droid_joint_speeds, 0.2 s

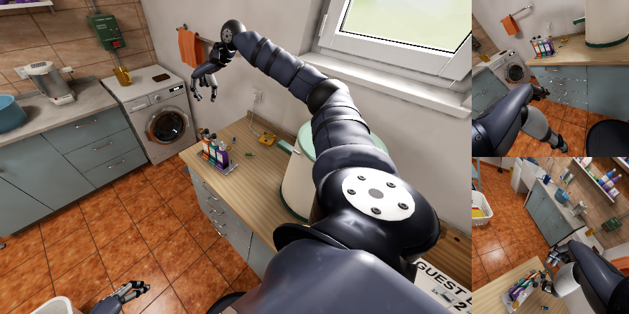R joints 80 61 -61 76 90 -73 -16, 621 -398 443, -1 0 -100, 88 47 -1, 35, tips 15 22 124, 24 71 125, 7 71 125, -10 40 66, -21 39 59. L joints -21 15 -1 125 53 -79 -33, 303 120 145, -18 -29 -94, -66 74 -10, 96, tips 15 12 123, 21 -106 124, 4 -106 125, -13 -107 122, -28 -104 102. Torso joints 926. Base. Head -44 47. Camera 108 -55 777, 49 -47 -73, -69 -72 0

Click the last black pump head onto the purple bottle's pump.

[0.00, 0.04, 0.01, 0.05, 0.01, 0.00, 0.02, 0.64, 0.000, 0.000, 0.000, 0.000, 0.000, 0.000, 0.000, 0.000, 0.000, 0.000, 0.000, 0.000, 0.000, 0.000, 0.000, -0.03, 0.00, 0.01, 0.03, 0.00, 0.01, -0.01, 0.00, 0.000, 0.000, 0.000, 0.000, 0.000, 0.000, 0.000, 0.000, 0.000, 0.000, 0.000, 0.000, 0.000, 0.000, 0.000, 0.000, -0.260, 0.000, 0.00, 0.00, 0.00]
